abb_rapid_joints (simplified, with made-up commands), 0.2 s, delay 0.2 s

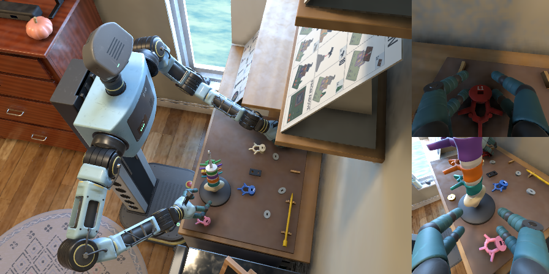R joints -3 85 -47 130 75 -10 61, 337 -171 878, 38 66 -64, 87 -50 0, 58, tips 19 -37 131, 19 37 131, -19 37 131, -19 -37 131. L joints 18 16 -29 74 -16 -40 140, 637 220 805, 80 11 -59, 14 -99 0, 37, tips 19 26 131, 19 -28 132, -19 -27 131, -19 28 132. Torso joints 752. Base. Camera 589 -631 2257, -19 47 -87, 97 24 -8
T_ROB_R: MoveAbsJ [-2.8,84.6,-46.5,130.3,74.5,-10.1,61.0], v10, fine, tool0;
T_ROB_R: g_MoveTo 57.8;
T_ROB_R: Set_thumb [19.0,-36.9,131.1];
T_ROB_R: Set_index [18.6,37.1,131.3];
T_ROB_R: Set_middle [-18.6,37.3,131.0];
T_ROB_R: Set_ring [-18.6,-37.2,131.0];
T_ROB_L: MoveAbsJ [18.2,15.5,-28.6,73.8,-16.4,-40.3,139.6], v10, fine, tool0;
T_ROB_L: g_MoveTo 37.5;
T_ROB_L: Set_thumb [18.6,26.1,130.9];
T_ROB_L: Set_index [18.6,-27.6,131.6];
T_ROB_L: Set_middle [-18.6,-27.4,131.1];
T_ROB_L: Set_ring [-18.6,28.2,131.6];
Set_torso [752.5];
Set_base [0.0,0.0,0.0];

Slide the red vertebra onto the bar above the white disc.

T_ROB_R: g_MoveTo 58.1;
T_ROB_R: Set_index [18.6,36.9,131.3];
T_ROB_R: Set_ring [-18.6,-37.0,131.1];
T_ROB_L: g_MoveTo 16.1;
T_ROB_L: Set_thumb [18.6,17.3,128.8];
T_ROB_L: Set_index [18.6,-13.2,127.9];
T_ROB_L: Set_middle [-18.6,-12.4,127.9];
T_ROB_L: Set_ring [-18.6,13.2,128.0];
Set_base [0.0,-0.1,0.0];
